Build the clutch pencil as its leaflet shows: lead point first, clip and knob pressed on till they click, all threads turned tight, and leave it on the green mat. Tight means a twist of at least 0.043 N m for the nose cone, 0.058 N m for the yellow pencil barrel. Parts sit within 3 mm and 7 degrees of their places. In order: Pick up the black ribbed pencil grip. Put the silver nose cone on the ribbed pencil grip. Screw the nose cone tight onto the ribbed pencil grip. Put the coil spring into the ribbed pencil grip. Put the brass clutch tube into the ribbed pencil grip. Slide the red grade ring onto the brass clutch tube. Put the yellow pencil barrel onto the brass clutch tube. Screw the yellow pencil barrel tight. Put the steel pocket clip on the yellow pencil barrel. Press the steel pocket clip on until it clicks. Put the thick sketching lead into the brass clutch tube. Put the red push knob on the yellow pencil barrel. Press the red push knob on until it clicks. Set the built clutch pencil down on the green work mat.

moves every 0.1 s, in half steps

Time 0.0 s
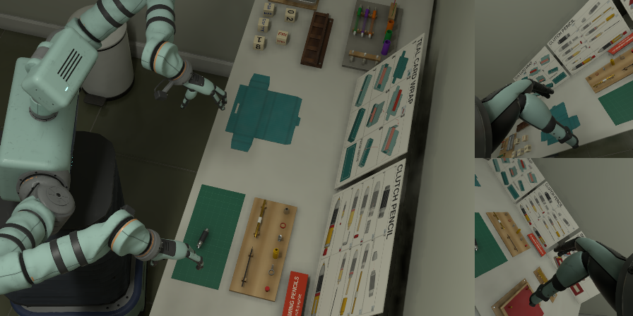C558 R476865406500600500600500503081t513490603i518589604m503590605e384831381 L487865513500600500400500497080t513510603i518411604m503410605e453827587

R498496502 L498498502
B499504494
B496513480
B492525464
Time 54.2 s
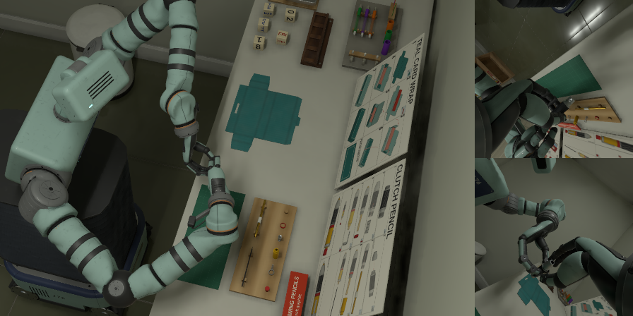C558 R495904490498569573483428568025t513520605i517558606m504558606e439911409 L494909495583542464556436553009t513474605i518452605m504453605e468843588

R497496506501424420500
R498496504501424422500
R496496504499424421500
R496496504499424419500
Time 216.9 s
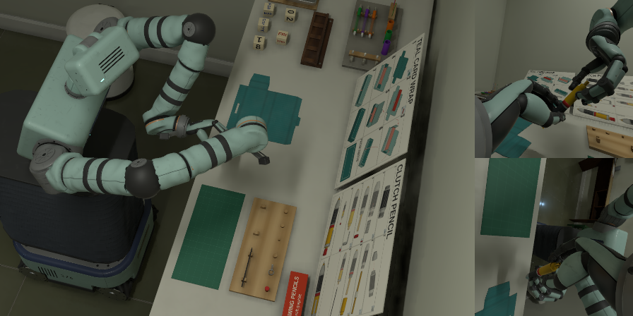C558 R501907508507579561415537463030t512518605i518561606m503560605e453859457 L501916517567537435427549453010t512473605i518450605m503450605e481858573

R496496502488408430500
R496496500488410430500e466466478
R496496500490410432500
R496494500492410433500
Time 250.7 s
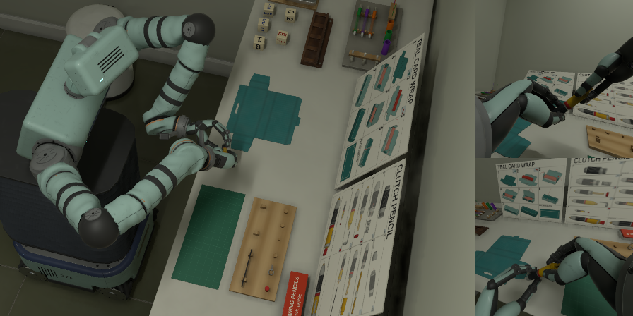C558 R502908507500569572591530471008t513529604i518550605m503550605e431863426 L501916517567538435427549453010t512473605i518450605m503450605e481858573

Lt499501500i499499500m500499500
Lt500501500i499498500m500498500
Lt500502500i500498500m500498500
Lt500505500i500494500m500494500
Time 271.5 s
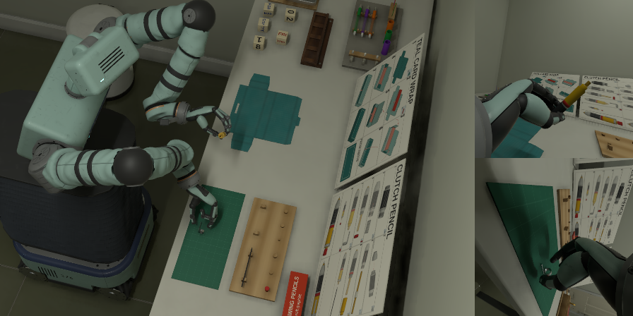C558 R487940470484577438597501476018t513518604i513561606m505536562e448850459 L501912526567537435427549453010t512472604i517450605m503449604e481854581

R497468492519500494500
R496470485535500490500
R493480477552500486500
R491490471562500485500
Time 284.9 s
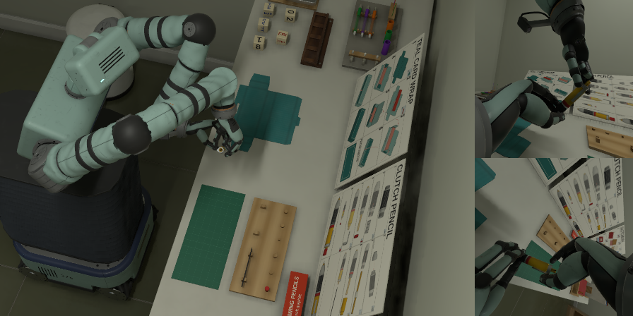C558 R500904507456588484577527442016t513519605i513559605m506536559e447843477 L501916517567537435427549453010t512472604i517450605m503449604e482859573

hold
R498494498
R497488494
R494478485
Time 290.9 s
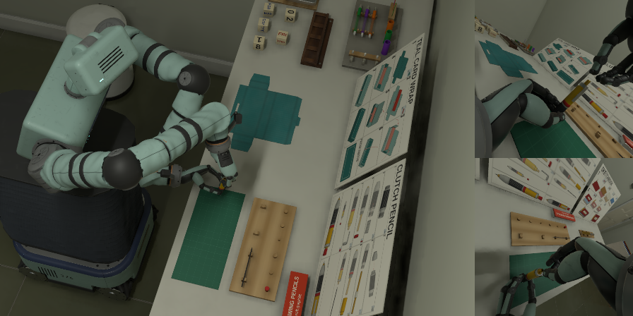C558 R502911490488598514543518412005t513531604i518548605m504548606e443846455 L499935494576518438437500422010t512472604i517450605m503449604e478884550

R500502504498500502500
R499508506
R501514510496500504500
R501518510496498504500
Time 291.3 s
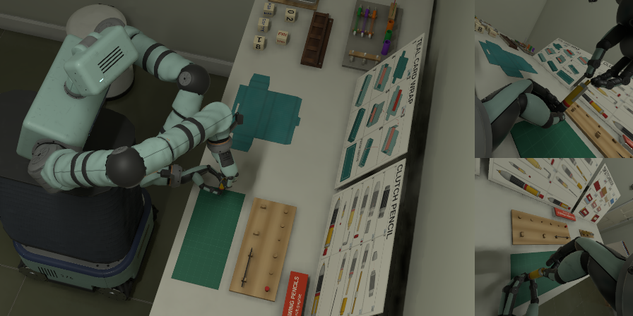C558 R503914491485598511543517411005t513531604i518548605m504548606e445847457 L499935494576518438437500422010t512472604i517450605m503449604e478884550

R499518508496498502500
R495514505
R496510504
R496508504
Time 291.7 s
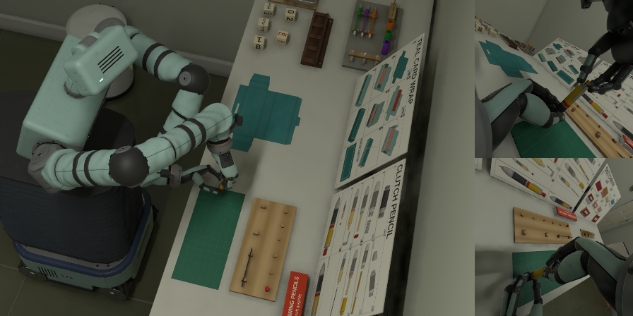C558 R503917491485598510543516411007t513530605i518549605m504549606e447848458 L499935494576517438437500422010t512472604i517450605m503449604e478884550

R496512504t500501500
R498514502i500499500
R498510502t499504499m500498499
R496506504i500498499
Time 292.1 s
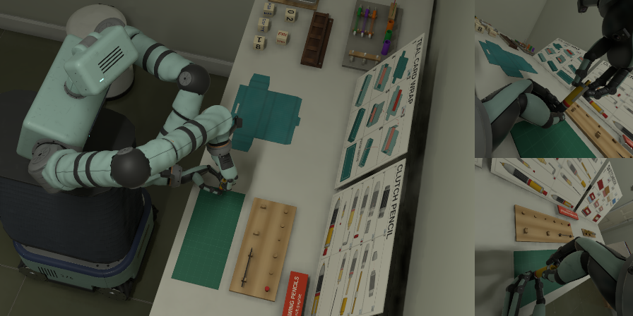C558 R502920492485598510543516411010t513527605i518550606m503550606e447849458 L499935494576518438437500422010t512472604i517450605m503449604e478884550

Rt499505499m500497499
R498502502t500506499i500497499m500497499
hold
Rt500507498
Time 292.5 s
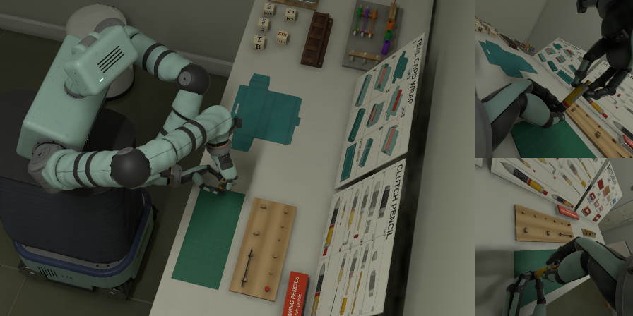C558 R502920492485598510543516411009t512528605i518549605m503550606e448849458 L499935494576517438437500422010t512472604i517450605m503449604e478884550

Rm500496498
Rt500508498
hold
Rt500509498i499497499m501496499
hold
Rt500510497i499496499
Rt501507497i500499499m501498498
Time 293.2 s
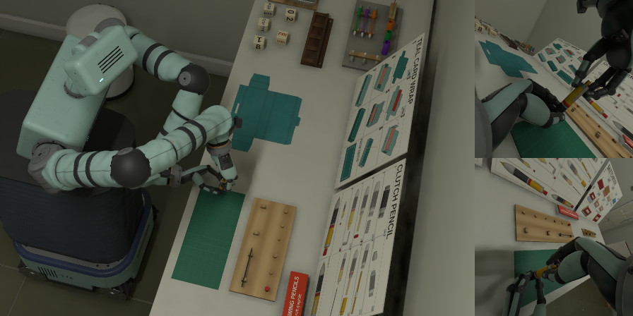C558 R502920492485598510543516411009t512528605i517549606m503550606e448849458 L499935494576517438437500422010t512472604i517450605m503449604e478884550

Rt501502497i500505499m501503498
Rt501501498i500506499m501504499
Rt500499498i500506499m500504499
Rt500498499i500504500m500504500
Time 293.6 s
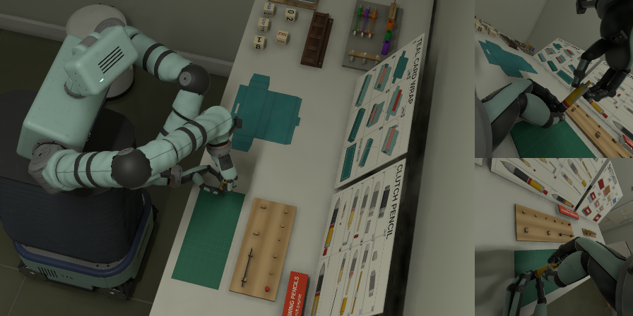C558 R502920492485598510543516411013t513528603i517554604m504554604e448850458 L499935494576518438437500422010t512472604i517450605m503449604e478884550

Rt500497500i500501501
Rm499501501
Rt500497501
Rt500497501
hold
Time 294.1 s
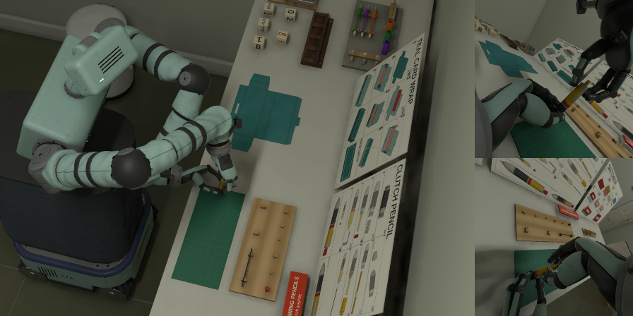C558 R502920492485598510543516411019t513524603i517556605m503556605e448850458 L499935494576518438437500422010t512472604i517450605m503449604e478884550

R498496502t500499501
R498492502
R500488500502502500500
R500484498
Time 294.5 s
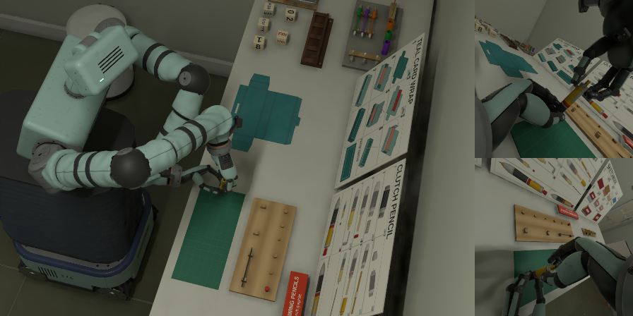C558 R502919491485598511543517411020t513523604i517556605m503556605e447849458 L499935494576517438437500422010t512472604i517450605m503449604e478884550

R500482498
R500484500 Lt501479492
R500486500502500500500
hold
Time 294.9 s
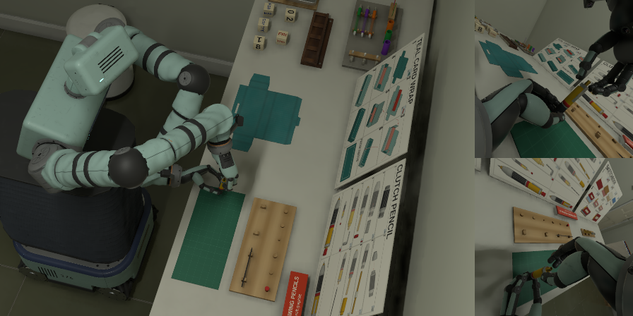C558 R503916491485598512543518411020t513523604i517556605m503556605e446848457 L499935494576517438437500422010t512473604i517450605m503450604e478884550

hold
hold
Rt500505500i500495500m500495500
hold
Ri500494500m500495500
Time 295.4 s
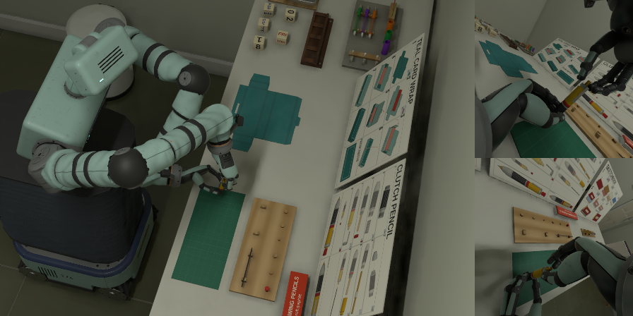C558 R503916491485598512543518411014t513526604i517552606m503552605e446848457 L499935494576517438437500422010t511473604i517450605m503450604e478884550

Rt500504500i500494500m500495500
Rt500504500i500494500m500495500
Rt500504500i500494500m500495500
Rt500504500i500494499m500495500
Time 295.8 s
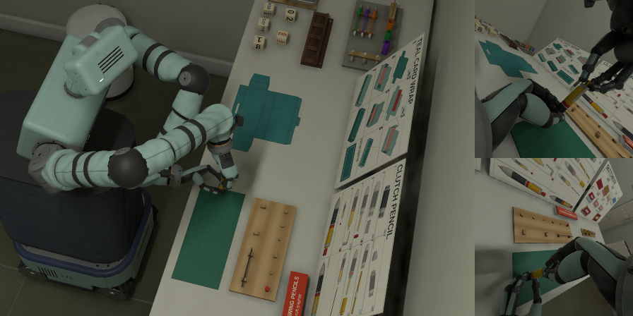C558 R503916491485598512543518411005t513530605i518547606m503547605e446848457 L499935494576518438437500422010t512473604i517450605m503450604e478884550

Rt500505500m500499500
Rt500503499m500499499
Rt500507497i500496498m501498498
Rt500506497
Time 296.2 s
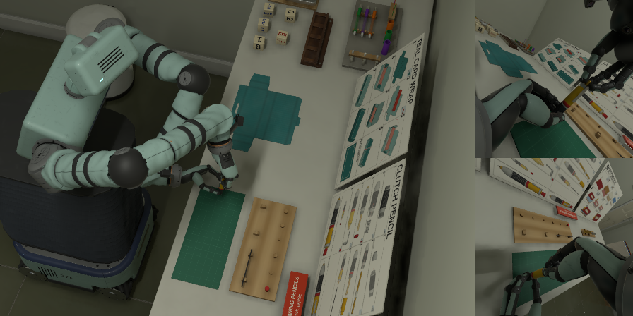C558 R503916491485598512543518411001t513532605i518543605m503547606e446848457 L499935494576517438437500422010t512473604i517450605m503450604e478884550

hold
Rm500497499
Lt502478491
hold
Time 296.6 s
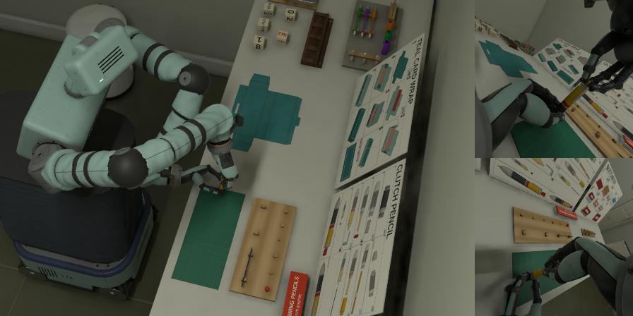C558 R503916491485598512543518411000t513532604i518543605m504547606e446848457 L499935494576517438437500422010t512473604i517450605m503450604e478884550

hold
R498500502
R498502504
R498506504
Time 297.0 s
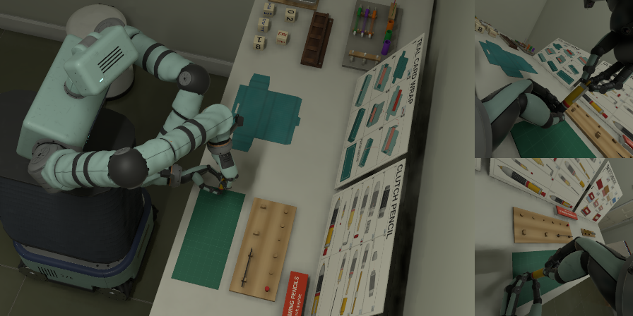C558 R503916491485598512543517411000t513532604i518543605m503547606e446848457 L499935494576517438437500422010t512472604i517450605m503449604e478884550

R498508504t500506498
R496510504500500500500t500507498i499496499
R496512502t500508497i499495498m500496498
hold
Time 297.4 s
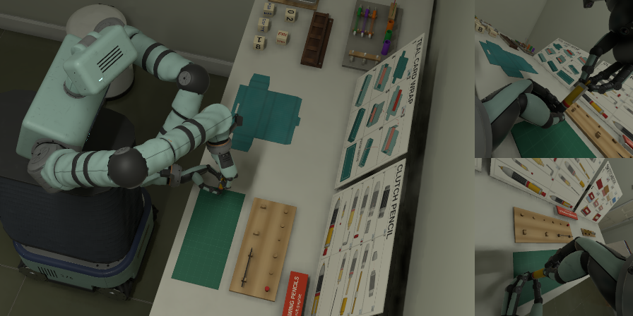C558 R502917491485598512543517411000t513532604i518542605m503547605e446849457 L498935494576517438437500422010t512472604i517450605m503449604e478884550

R498512502
hold
R498510502
hold
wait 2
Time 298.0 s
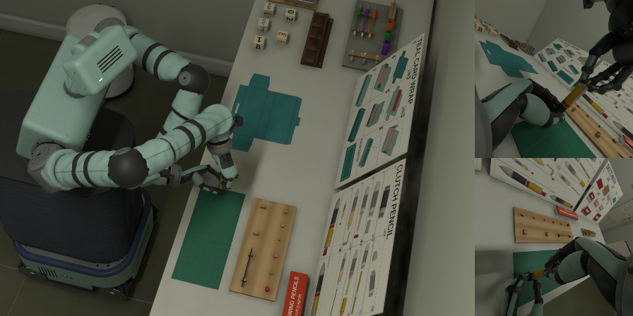C558 R502917491485598512543517411000t513532604i518542605m503547605e447849457 L498935494576517438437500422010t512472604i517450605m503450604e478884550

Rt501507498i500497499m501498499
Rt500501500i500504500m500502500
Rt500494501i500511501m500507500
Rt500491501i500513501m500508500
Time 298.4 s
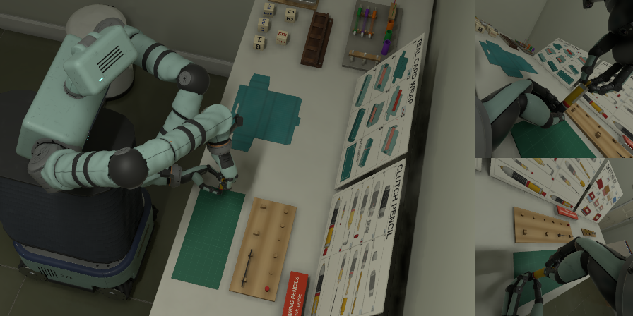C558 R502917491485598512543517411004t513532603i518547605m503551605e447849457 L499935494576517438437500422010t512472604i517450605m503450604e478884550

Rt500488501i500513500m501508500
Rt500488502i500507500m501504501
Rt500492501i500502500m500501500
Rt500499500
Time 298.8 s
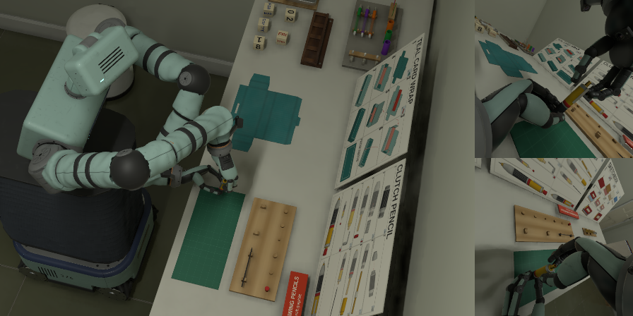C558 R502919491485598512543518411024t513520605i518557605m504556605e447849457 L499935494576518438437500422010t512472604i517450605m503450604e478884550

R498492502t500502500
R498488500i500499500
R500482500
R502472498
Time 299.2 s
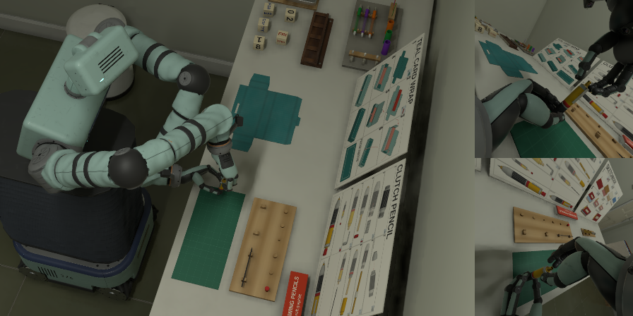C558 R503916491485598512543518411021t513523605i518556605m503556605e446848457 L499935494576518438437500422010t511472604i517450605m503449604e478884550

R502462498 Lt503478491
R504456498
R504462496
R502474498
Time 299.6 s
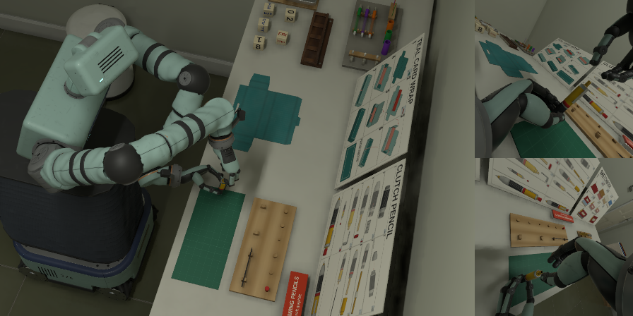C558 R504908490485598512543518411020t513523605i518556605m503556605e444845458 L499935494576517438437500422010t512472604i517450605m503449604e478884550

R500484500
hold
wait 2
Rt500499500i500502500
Rt500492501i499510502m500494497
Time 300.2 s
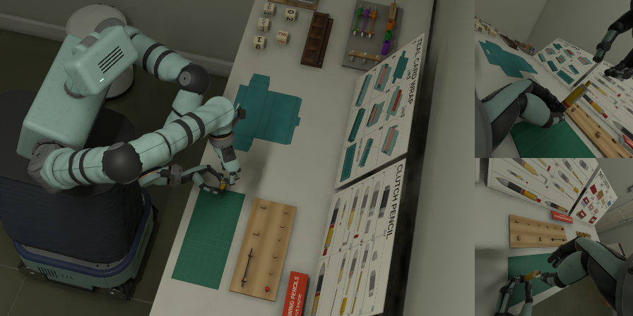C558 R504907490485598512543518411021t513522605i518556605m503556605e443844458 L499935494576518438437500422010t512472604i517450605m503449604e478884550

Rt499481501i497522501m501484482
Rt500472499i496526499m502483468
Rt500474498i496524497m501489465
Rm501496475
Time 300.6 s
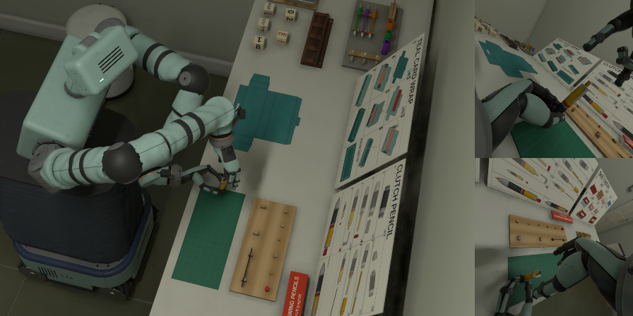C558 R504907490485598512543518411055t513494605i514585605m505537570e443844458 L499935494576518438437500422010t512472604i517450605m503449604e478884550

Rm500499489
Rt500497499m500499495
hold
hold
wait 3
